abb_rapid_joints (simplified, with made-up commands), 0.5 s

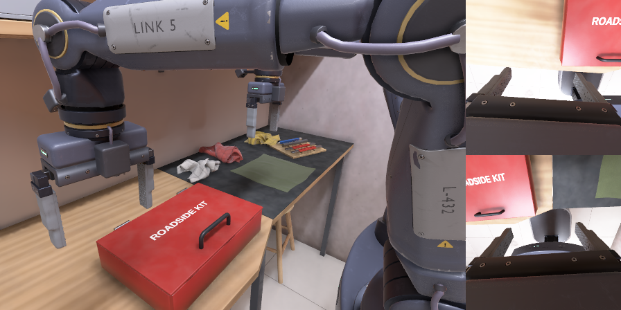R joints -15 28 25 75 -22 90 43, 447 -38 273, -3 9 -100, -3 -100 -9, 110. L joints 10 13 -4 76 -20 84 -18, 448 408 255, 3 3 -100, -9 -100 -4, 110. Torso joints 441. Base. Camera 140 563 471, 51 -77 -38, -83 -56 2
T_ROB_R: MoveAbsJ [-15.1,28.5,25.2,75.2,-22.3,89.8,43.1], v10, fine, tool0;
T_ROB_R: g_MoveTo 110.0;
T_ROB_L: MoveAbsJ [9.8,13.0,-4.1,75.6,-20.0,84.2,-18.4], v10, fine, tool0;
T_ROB_L: g_MoveTo 110.0;
Set_torso [440.9];
Set_base [0.0,0.0,0.0];

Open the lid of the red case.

T_ROB_R: MoveAbsJ [-3.5,27.9,27.0,78.9,-6.4,79.7,39.4], v100, fine, tool0;
T_ROB_R: g_MoveTo 88.8;
T_ROB_L: MoveAbsJ [5.6,5.4,-0.4,93.4,-26.5,69.9,-24.1], v150, fine, tool0;
T_ROB_L: g_MoveTo 85.9;
